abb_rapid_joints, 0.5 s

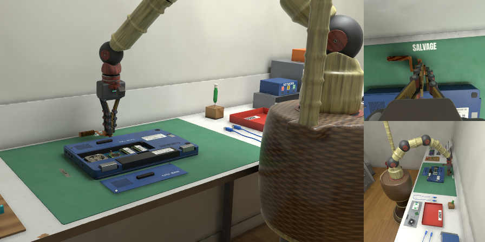R joints -27 45 28 61 -5 41 33, 701 318 41, 11 -1 -99, -4 -100 1, 3. Torso joints 266. Base. Camera -498 965 448, 74 -61 -27, -63 -78 2
MoveAbsJ [-26.6,45.2,27.6,61.2,-5.2,40.7,32.7], vmax, fine, tool0;
g_MoveTo 3.1;
Set_torso [266.1];
Set_base [0.0,0.0,0.0];

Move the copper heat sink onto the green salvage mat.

MoveAbsJ [-26.7,46.1,28.1,61.0,-5.3,39.2,32.8], vmax, fine, tool0;
g_MoveTo 0.3;
Set_base [0.2,0.1,0.0];
